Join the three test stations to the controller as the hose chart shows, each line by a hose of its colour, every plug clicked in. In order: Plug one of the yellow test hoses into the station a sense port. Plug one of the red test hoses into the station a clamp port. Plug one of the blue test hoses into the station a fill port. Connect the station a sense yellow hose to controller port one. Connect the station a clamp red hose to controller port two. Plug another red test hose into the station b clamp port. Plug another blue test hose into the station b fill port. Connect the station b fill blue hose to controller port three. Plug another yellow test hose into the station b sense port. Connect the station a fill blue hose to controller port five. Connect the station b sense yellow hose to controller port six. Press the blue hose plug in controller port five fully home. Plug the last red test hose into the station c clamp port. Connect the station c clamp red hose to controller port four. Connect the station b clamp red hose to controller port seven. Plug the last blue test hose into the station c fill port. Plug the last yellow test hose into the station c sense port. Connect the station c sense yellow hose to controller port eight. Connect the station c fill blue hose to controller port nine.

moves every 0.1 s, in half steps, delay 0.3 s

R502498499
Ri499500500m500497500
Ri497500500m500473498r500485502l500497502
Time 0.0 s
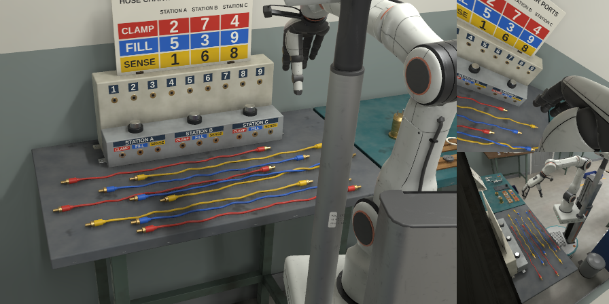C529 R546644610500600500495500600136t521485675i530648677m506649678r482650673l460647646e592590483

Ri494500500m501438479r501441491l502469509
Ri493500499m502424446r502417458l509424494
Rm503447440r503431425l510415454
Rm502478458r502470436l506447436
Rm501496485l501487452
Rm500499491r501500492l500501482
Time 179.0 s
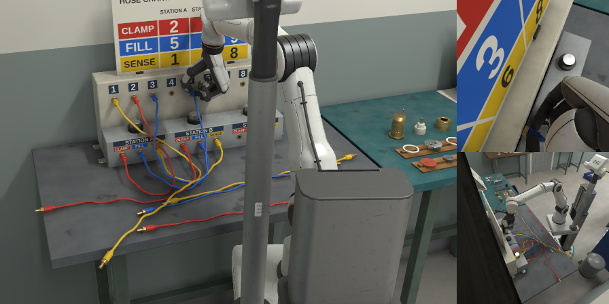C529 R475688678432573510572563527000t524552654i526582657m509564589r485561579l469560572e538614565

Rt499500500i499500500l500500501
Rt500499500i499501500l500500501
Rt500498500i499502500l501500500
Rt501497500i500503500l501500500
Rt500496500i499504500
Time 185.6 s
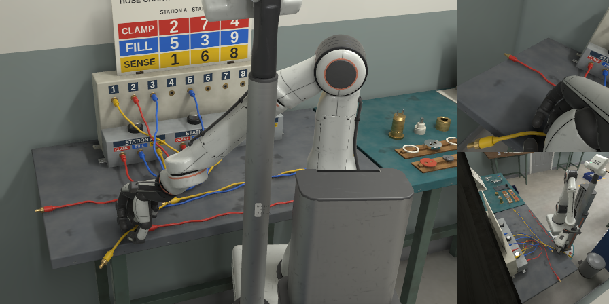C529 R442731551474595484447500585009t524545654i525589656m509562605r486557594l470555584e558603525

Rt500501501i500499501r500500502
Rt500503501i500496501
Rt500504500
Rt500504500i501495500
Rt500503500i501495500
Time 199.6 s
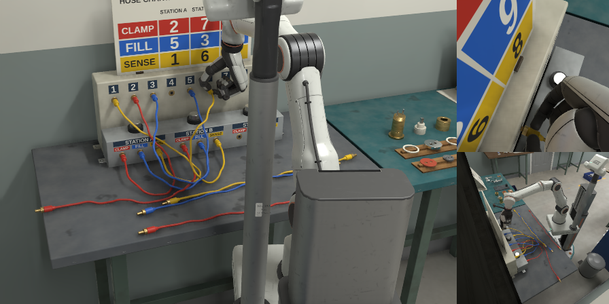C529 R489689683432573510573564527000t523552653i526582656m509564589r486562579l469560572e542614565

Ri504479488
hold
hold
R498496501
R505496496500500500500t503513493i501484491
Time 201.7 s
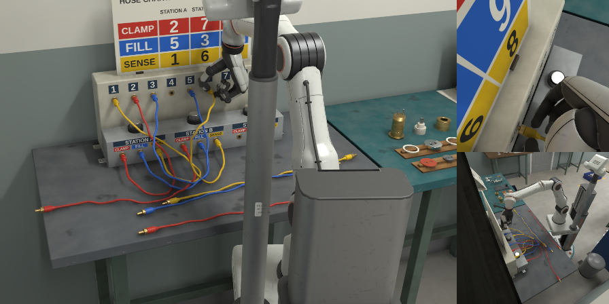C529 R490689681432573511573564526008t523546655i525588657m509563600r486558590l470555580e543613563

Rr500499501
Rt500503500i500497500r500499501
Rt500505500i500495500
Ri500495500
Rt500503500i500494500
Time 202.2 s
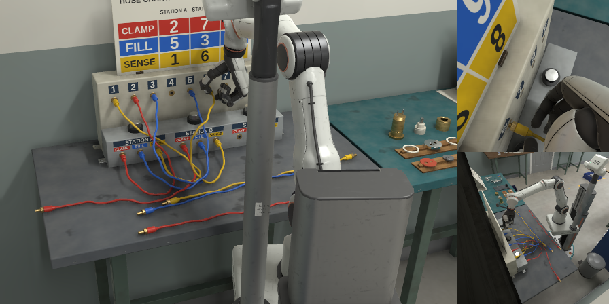C529 R491690678432573512573564526008t524546655i525588657m509561605r486558593l470556584e544611560

Rt500502500i501494500
Rt500503500i501494500
Rt500503500i501494500
Rt500499500i500494499
Rt501503498i501496497
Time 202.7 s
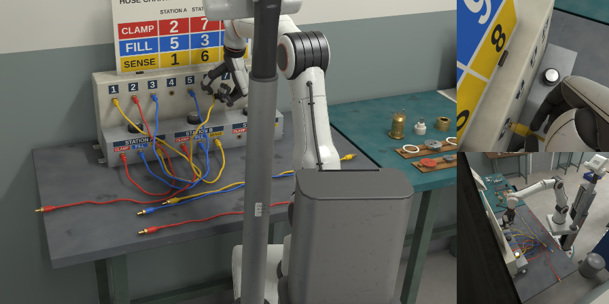C529 R491690678432573512573563526000t524551655i526580657m509561605r486557594l470556584e544611560

Rt501511495i502490494m500500496r500501496l500500497
Rt502518492i503485491m500499495r500500496l501500496
Rt502519491i503483489m500500495r500500496
R500498500m500500495r500500496l501501496
R497496508501498502500t502518490i502481488m500500495r500500496
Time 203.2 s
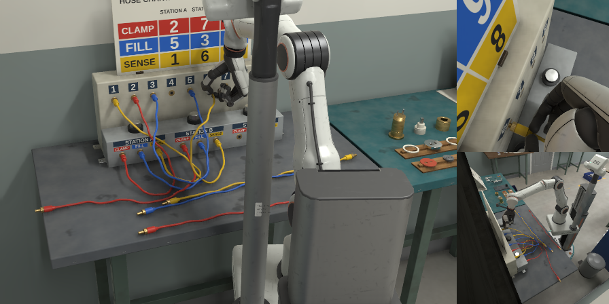C529 R491690678432573512573564526000t524552654i527576657m509561604r486557593l470556584e544611560

R492494515m500500496r500501496l500501497
R489492521m500500496r500501496l500501497
R487492525t503518491m500500496r499501496l500501497
R490494519
Rm500501497r499501497l500501497
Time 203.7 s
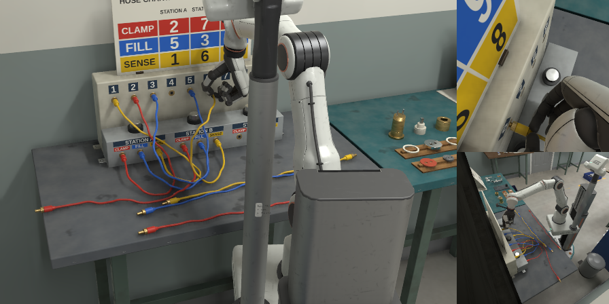C529 R490690678432572511572564526000t524554654i527576657m509561596r486557586l470557578e544611561

hold
hold
R500496503m500502498r500502499
R506498492
R505500490
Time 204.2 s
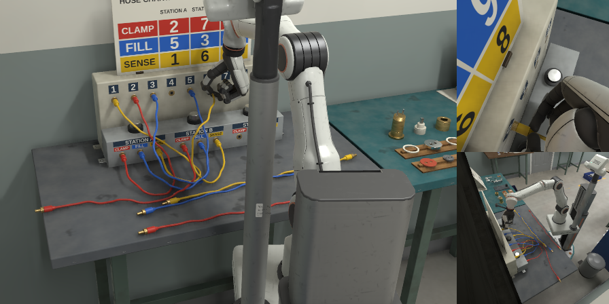C529 R490690679432572512572564526000t523555653i527577657m509562590r486559581l469559573e543612562

hold
R500498500t503516492i502483489r500501499
R497496505t504518491i503481488
hold
hold
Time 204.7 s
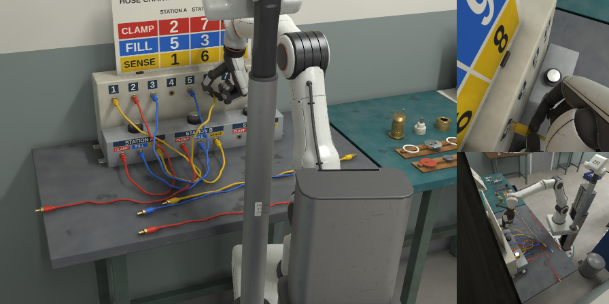C529 R490690678432572512572564527000t523555654i528576657m509564589r486560580l469559573e544611560

R500498500
R502500499m500500501
Rt504511494i503488492m500500503r500499502l501499502
Rt502500498i500502497m500498510r500498505l501498504
Rt502492501i498511499m500500511r500497511l501497509
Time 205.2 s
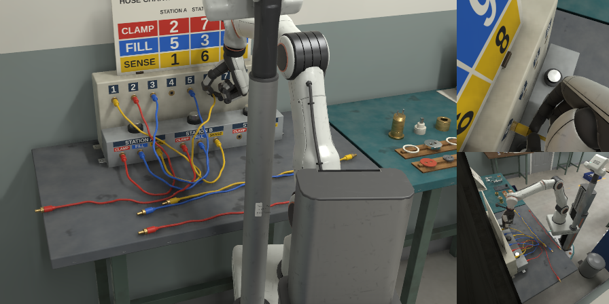C529 R490690679432572511572564527000t522555654i526576657m509564588r486561579l469559572e544611561

Rt501491502i498512500m500500509r500498507l500498506
R503498497t501491502i498509501m499502505
Rt500496501i499503501m499500503r500500503l500500502
Rt500499500m500500502l501500502
Rt500501500i500499500m500499502r500500503l501500502
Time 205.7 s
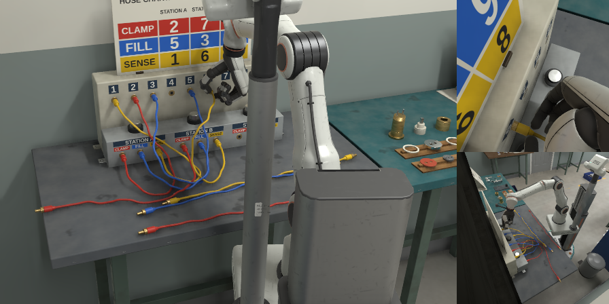C529 R490690679432572511572564527007t524547655i525587656m509563601r486557589l469556580e544611561

Rr500500503l501500503
Rm500499502
hold
hold
R512490492
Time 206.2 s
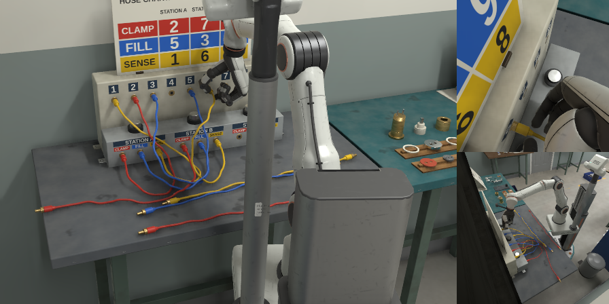C529 R490690679432572511572564527009t524545655i525588657m509563604r486557593l470555584e544611561

R521482484
R529470469502500496500
R527466452503498492500
R518468429504498483500
R508472408505498475500
R501474401506500471500
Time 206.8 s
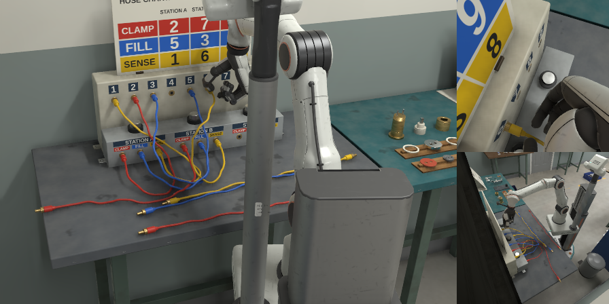C529 R494687676433573512573563527008t525545655i525588657m509562605r486557594l470556585e546610557

R497476402506500471500
R488482428506498471500
R478490466505498469500
R463500519505498469500
R449506563505500469500
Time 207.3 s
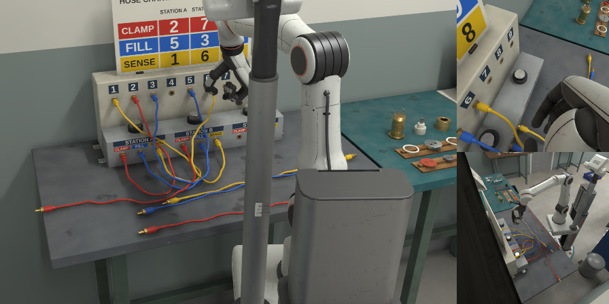C529 R497680653449584517584545531008t525545655i525588657m509562605r486557594l470556585e550604536

R442512585505500469500
R443512584505498472500
R456510568506498479500
R468506549507500486500
R484502524506500492500
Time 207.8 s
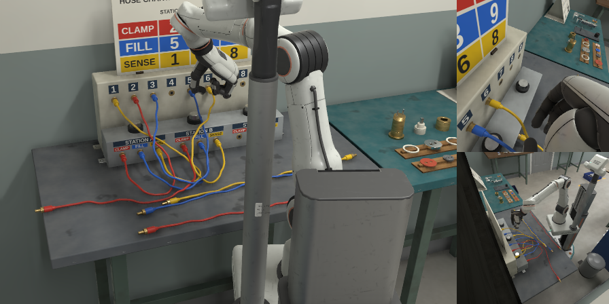C529 R488680660475594521593517534008t525545655i525588657m509562605r486557594l470556585e538608549

hold
R502498499
hold
hold
hold
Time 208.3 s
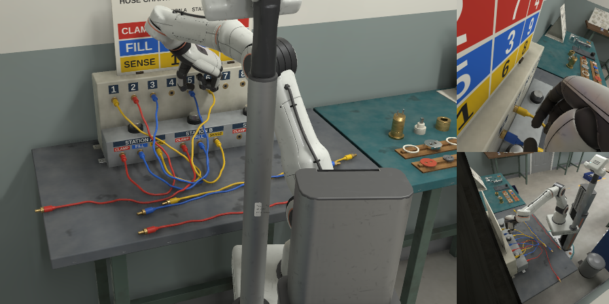C529 R481682672487596524594504534008t525545655i525588657m509562605r486557594l470556585e526616561

R498508501
R495518504
R494526505
R494526505
R493526504500498500500
R493522504
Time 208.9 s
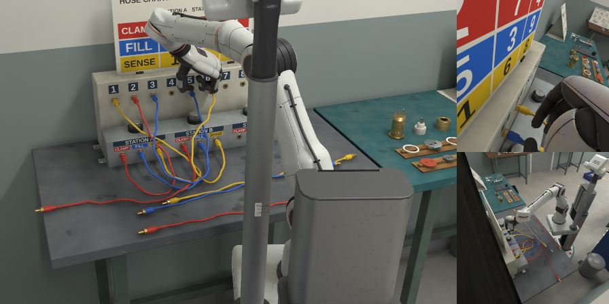C529 R480684672487596525594504535008t525545655i525588657m509562605r486557594l470556585e526617561

R496510501
hold
hold
Rt500502500i501497500
Rt500505500i501495500
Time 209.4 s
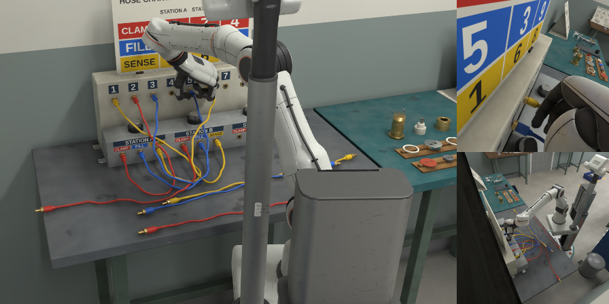C529 R478690674487596524593504535008t525545655i525588657m509562605r486557594l470556585e524618563

Ri501495500
Rt500504500i500495500
Rt500503500i500495500
Rt500503500i500495500
Rt500503500i501494500
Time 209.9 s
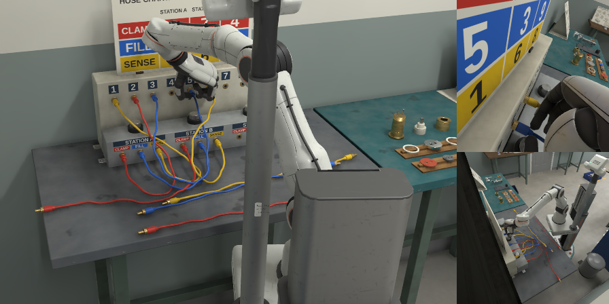C529 R478690674486596524593504535002t525550655i526583657m509562605r486557594l470556585e524618563

Rt500499499i501494499
Rt500503498i500496498r500500499
Rt501510495i502491494m500500497r500500496l500500497
Rt502517492i503486491m500499495l501500496
Rt502519491i503483490r500500496
Rt502519491i503483490m500500495r500500496l501501496
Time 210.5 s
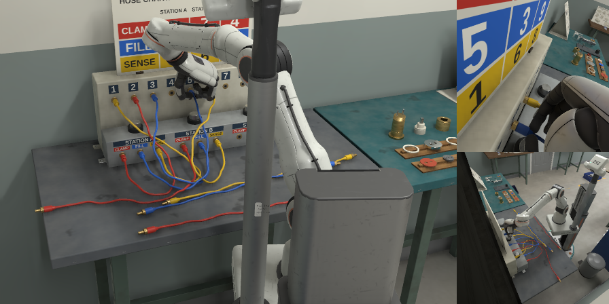C529 R478690674486596524593504535000t525551655i526577657m509562605r486557594l470556585e524618563

R498498507t502518490i502482489m500500495r500500496
R492498512t502518490r500500496l501501497
R492498515m500500496r499501496l500501497
R490498516m500500496r499501496l500501497
R492498518m500500496r500501496l500501497
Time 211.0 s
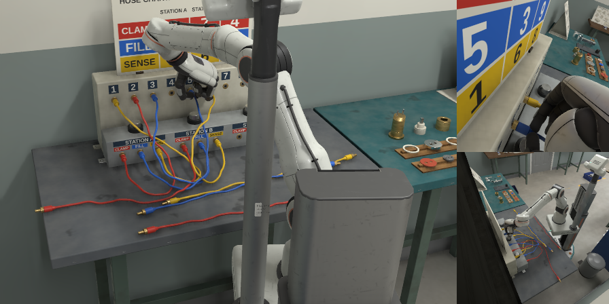C529 R478690674486596524594504535000t524555654i526577656m509562597r486557587l470556579e524619564

Rm500501496r500501497l500501497
hold
R492498515m500502498r499502498l500501498
R493498514
R501498502
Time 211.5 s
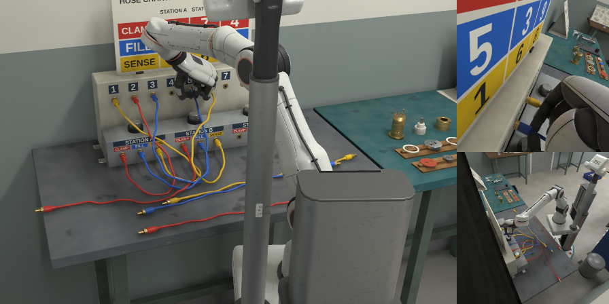C529 R477690675486596525594505534000t522555654i526578657m509562591r486558582l470558574e523620565

R509498492
R509498492
hold
R500498500
R498498504
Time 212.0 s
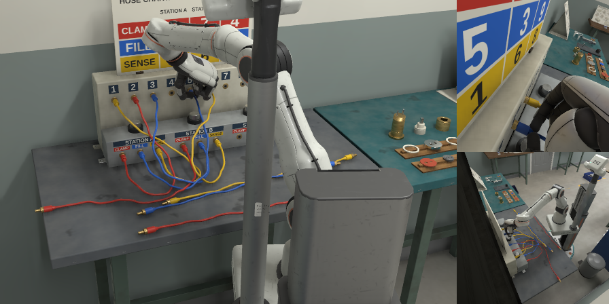C529 R478690674486596525593504535000t523555654i526577656m509564589r486560580l469559572e524618563

R498498504
hold
R501498502
R503498500t504517491r500501499
R504498499t503511494i502488493m500500503r500500502l501499502
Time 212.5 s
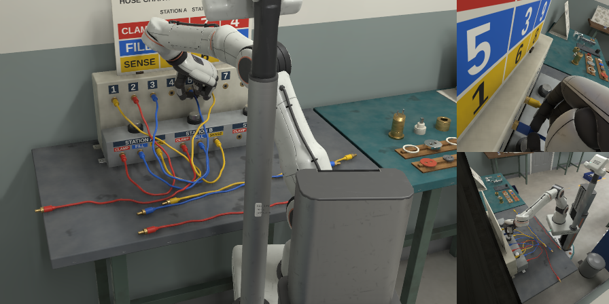C529 R478690674486596525594504535000t523555654i526577656m509564589r486560580l469559572e523619564

Rt502500499i500500498m500500506r500499505l501497508
Rt501492501i499509500m500496511r500497512l501498507
Rt501491501i499511500m499498512l501498509
Rt501491501i499510501
Rt500496500i499503500m500502505r500500503
Rt500499500r500500502l500500502
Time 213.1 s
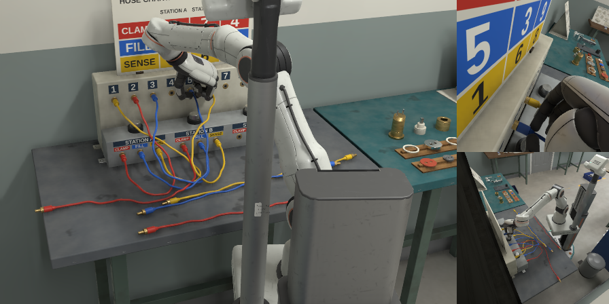C529 R478690675486596525593504535000t524550654i526582656m509561598r486558589l470557579e524619564

Rt500501500i500499500l500500501
hold
Rt500501500
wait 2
R505486490
R511474482t500499500
R526466469501506502500
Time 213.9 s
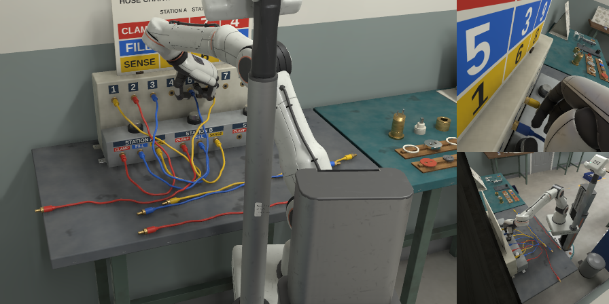C529 R478690675486596524593504535008t524546654i525588656m509562605r486557594l470555585e524619564

R543466457500512500500i500501500
R564478449500522500500t500499500
R583490446500530500500t500498500i499502500
R590498445502534499500
R592500444500536497500
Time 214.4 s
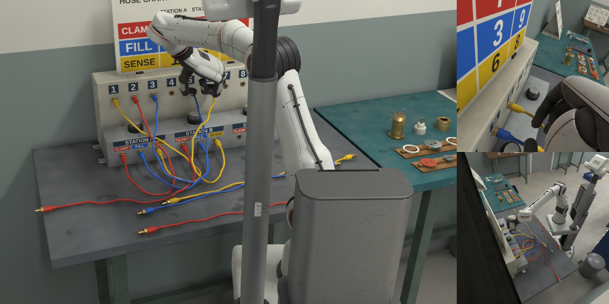C529 R485684668487596526595504530009t524545654i525588657m509562605r486557594l470555585e528615558

R592510441499536496500
R587520442497536497500
R583528440499536498500
R581532437500536497500
R582536436499538496500
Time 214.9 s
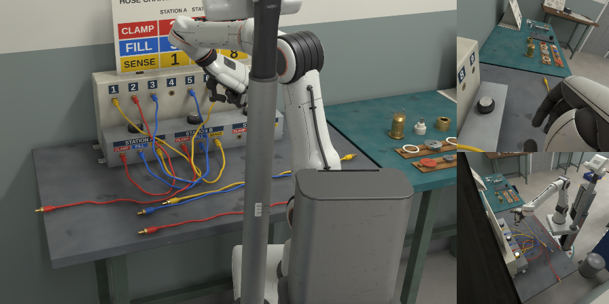C529 R509685653496595530600504499012t524543654i525590657m509562605r486557594l470555585e538608548

R581536440499536496500
R582538439497536497500
R582538439497538497500
R582536439497538497500
R582536439499536496500
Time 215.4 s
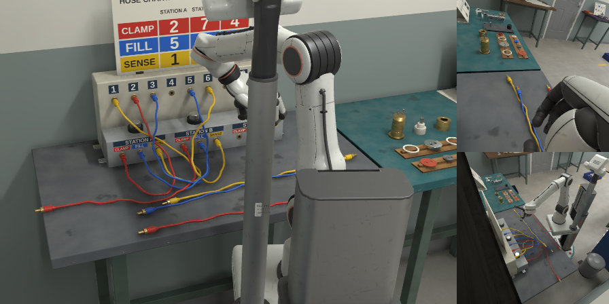C529 R531694637507595531594503467012t524543654i525590657m509562605r486557594l470555585e546605541

R581536437499536496500
R581536440497536497500
R579536441497536497500
R582538442497536497500
R581538447497536497500
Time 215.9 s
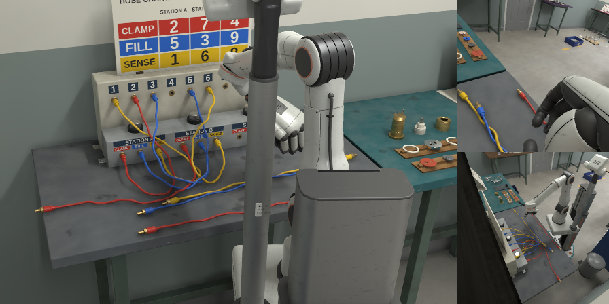C529 R553704621519594527579502438012t524543654i525590657m509562605r486557594l470555585e552604535

R582538460497536497500
R583544486497536497500
R584548511499534496500
R571542520499528496500
R550530518500520497500
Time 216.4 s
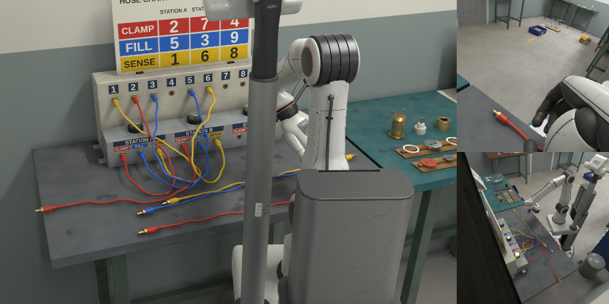C529 R575714607527594519555501416012t524543654i525590657m509562605r486557594l470555585e554604533

R525514510500512497500
R508504503
R503500500500500500500
hold
hold
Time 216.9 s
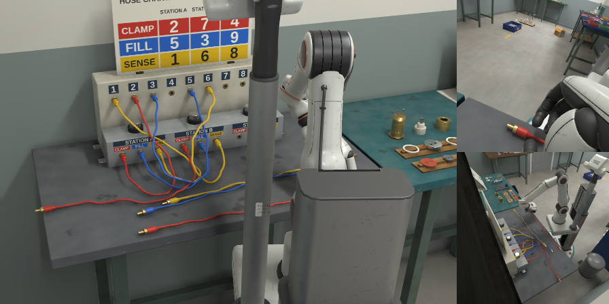C529 R588723611533594512537499407012t524543654i525590657m509562605r486557594l470555585e555606547

hold
hold
R500498500
R498500501
hold
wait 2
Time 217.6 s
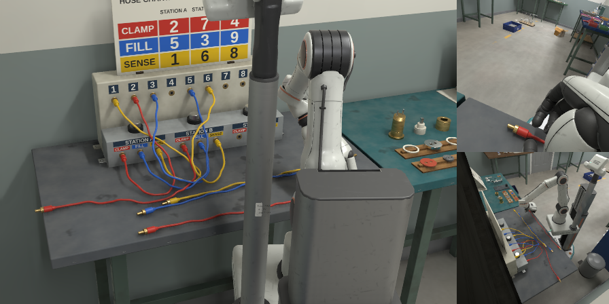C529 R588723611532594512537499407012t524543654i525590657m509562605r486557594l470555585e555606548

R511508491t500503500i500499500
R521518484t501505499i501496499m500499498r500500498l500500498
R521526484t500501500i500499500m500499500r500500501l501500500
R516528488t500504498i500496498m500500498r500500498l501500499
R509526492t500500501i500499501m499500501r500500501l500500501
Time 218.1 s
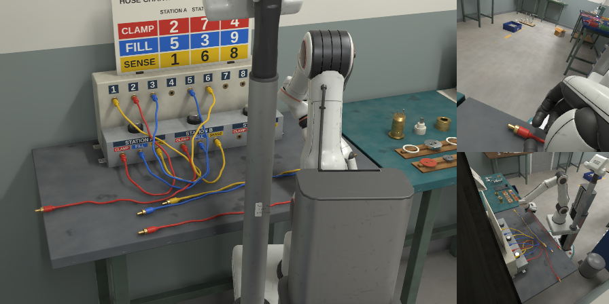C529 R590724610532594512537499407010t524544654i525590657m509562605r486557594l470555585e555606548

R503520497t500501500i500498500r500500499l500500499
R499514498t500506498i501493497m500500498r500501497l500501498
R500512500t500499500i500499500m500500501r500500501l500500501
R502510499t501504498i501495498m500501499r500500499l501500500
R500510497t501506498i501494498m500500496r500500496l501501496
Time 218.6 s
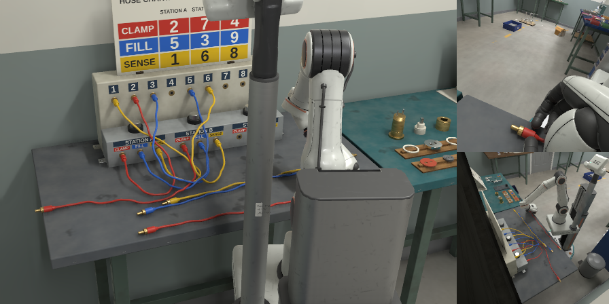C529 R593731609533594512537499407005t525547654i525587656m509561605r486557593l470556584e556607550

Rr500500496l501501496
Ri501494498m500500495r500500496l501501496
Rt500511497i502490496m500500496r500501496l500501497
Rt500514495i502487494m500500496l500501497
Rt500515494i502486493m500500496r500501496l500501497
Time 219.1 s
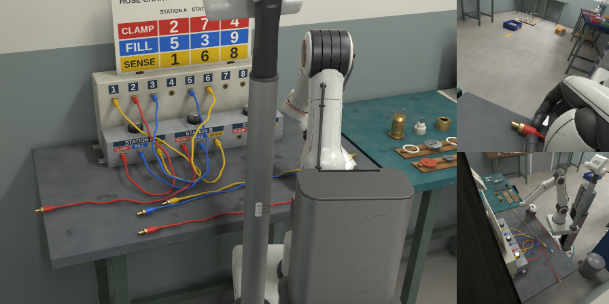C529 R592733608532594512537499407000t526551652i526582655m509561599r486557588l470557580e556607552

R502506499t501515494m500500496r499501496l500501497
Rm500500496r499501496l500501497
Rm500501497l500501497
Rm500502498r500502498
R502502499
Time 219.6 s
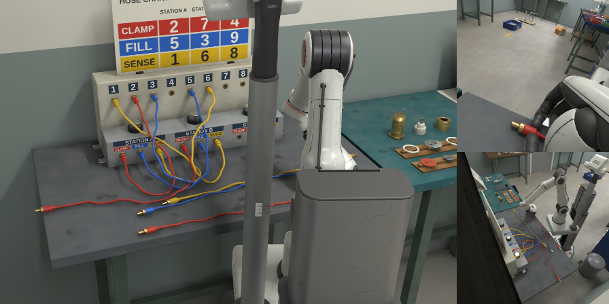C529 R592733609532594512537499407000t525552652i526582655m509562593r486559582l469559575e556607552

R502498499
R502488499
R502476499
R496460495503498500500
R486446491504490502500
R473438484505482503500
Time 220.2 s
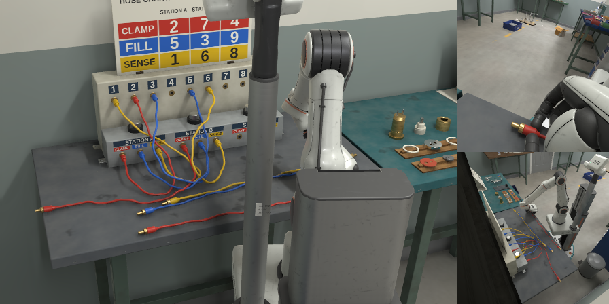C529 R592731608532594512537499407000t525552653i526582655m509564590r486560580l469559572e556607551

R462438480508474503500
R453444483508468503500
R448452489508466506500
R447466509507466508500
R445482532507466508500
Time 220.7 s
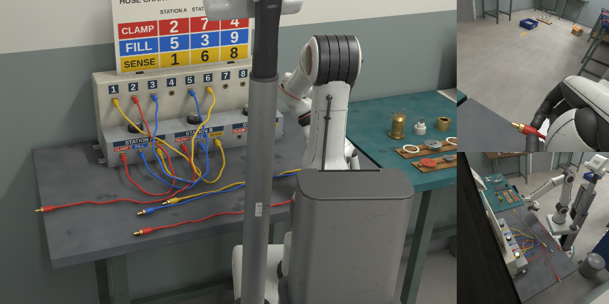C529 R585716606527594523552506415000t525552653i526582655m509564590r486560580l469559572e556603532

R446494547507466508500
R443496553506466510500
R444496552506466510500
R445494553508466512500
R444494554506464513500
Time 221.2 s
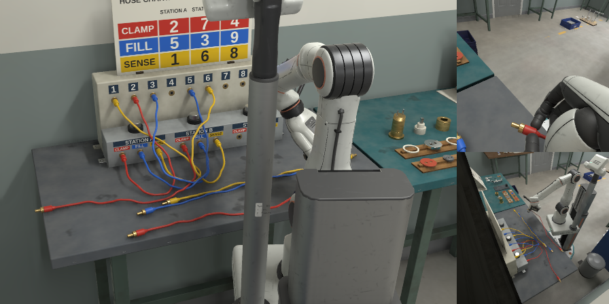C529 R570710613512593535576514437000t525552653i526582655m509564590r486560580l469559572e558604518

R444496554505464512500
R445496556505464512500
R447496555506466513500
R445494556505466514500
R445494556503464513500
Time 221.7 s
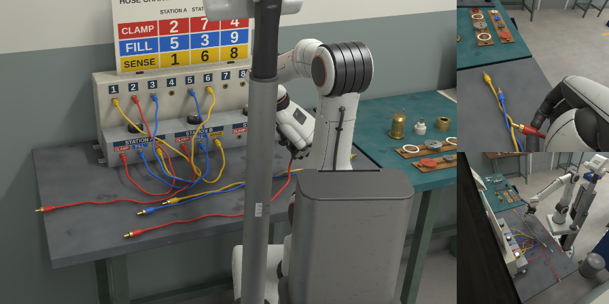C529 R553709628491592539590524464000t525552653i526582655m509564590r486560580l469559572e558603520

R447496557503464513500
R447500555502466514500
R451512548501466513500
R457534535501464513500
R463554522501466513500
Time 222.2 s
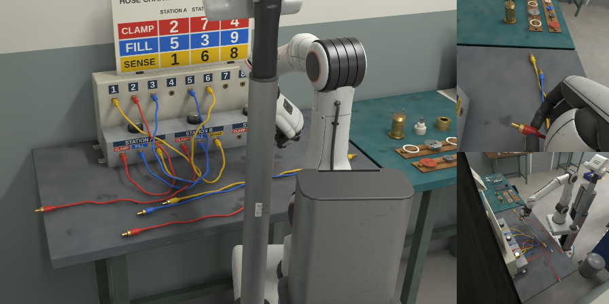C529 R536708643469589534594535495000t525552653i526582655m509564590r486560580l469559572e556603526

R466562516501468513500
R470556521501474510500
R477542531501482507500
R484524533
R491512529501498502500
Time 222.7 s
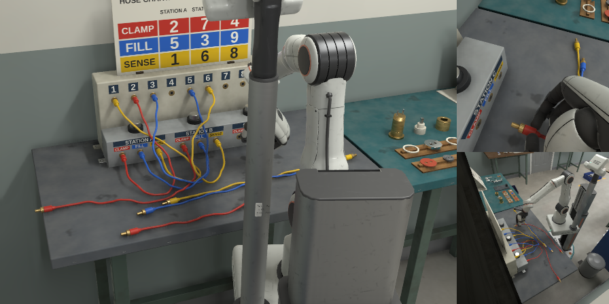C529 R523720650451585520587544523000t525552653i526582655m509564590r486560580l469559572e553604536

R496504520
R499502508
hold
hold
hold
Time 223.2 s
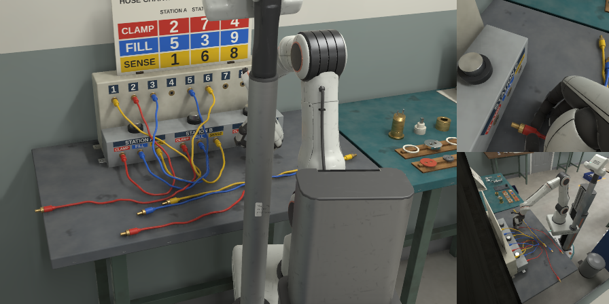C529 R519725656448584517584546528000t525552653i526582655m509564590r486560580l469559572e550606545

hold
hold
R503496497
hold
hold
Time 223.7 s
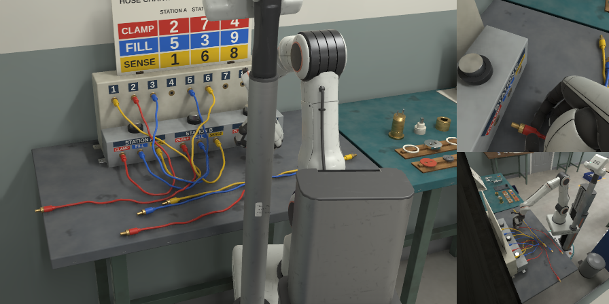C529 R519725657448584517584546528000t525552653i526582655m509564590r486560580l469559572e550606545

hold
R494498511
R487498522498498501500
R489498523
R493500517
